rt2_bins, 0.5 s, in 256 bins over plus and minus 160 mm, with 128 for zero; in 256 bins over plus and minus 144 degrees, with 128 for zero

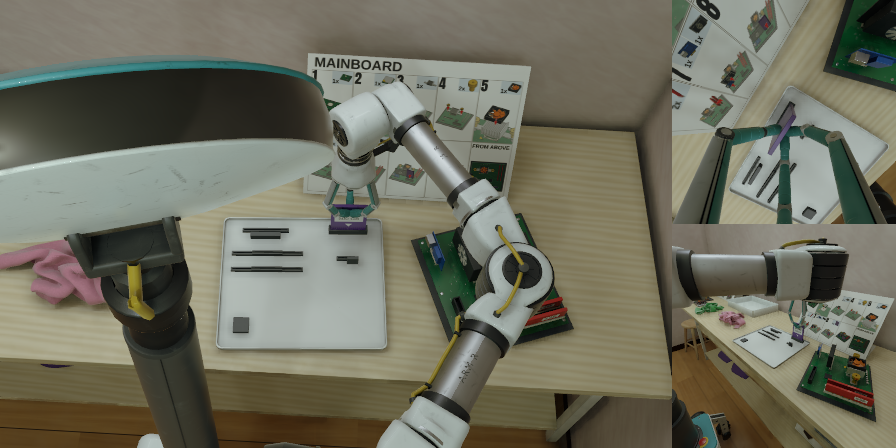R 644 -87 95, 2 0 -100, -98 -19 -2, 1, tips 0 -10 199, 3 4 199, -4 4 198. Base. Camera -145 -156 1472, 48 6 -88, 17 -98 3

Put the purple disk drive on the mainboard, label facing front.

0 128 128 134 128 128 128 216 128 128 128 128 128 128 128 128 128 128 128 128
